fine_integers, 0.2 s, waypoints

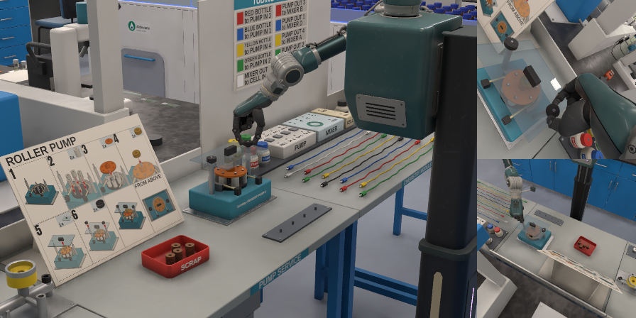R 544 -174 163, -1 0 -100, 88 48 -1, 10, tips 14 29 124, 16 64 125, 6 45 63, -10 43 56, -22 42 51. Base. Camera -528 1342 768, 56 -76 -33, -81 -59 0
54420,-17370,16344,-16017,-26898,112,1011,1419,2938,12397,1612,6433,12518,642,4466,6272,-1013,4337,5558,-2175,4158,5076,0,0,0

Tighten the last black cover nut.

54417,-17323,16285,-20480,-23749,131,0,1796,4373,12007,1780,5023,12101,639,4444,6336,-1027,4374,5528,-2133,4156,5080,-5,-3,1
